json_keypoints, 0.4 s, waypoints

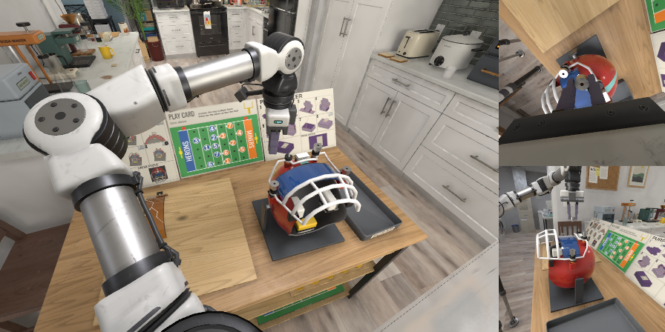R 621 -283 362, 0 1 -100, 89 -46 0, 24. Base. Head -25 43. Camera 245 -35 705, 66 -31 -68, -43 -90 0
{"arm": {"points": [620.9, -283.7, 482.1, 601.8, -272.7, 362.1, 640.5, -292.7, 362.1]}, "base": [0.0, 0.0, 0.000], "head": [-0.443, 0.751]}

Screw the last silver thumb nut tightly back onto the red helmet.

{"arm": {"points": [623.9, -346.0, 480.4, 615.1, -342.3, 360.3, 634.3, -348.5, 360.5]}, "base": [-0.1, -0.1, 0.000], "head": [-0.446, 0.750]}
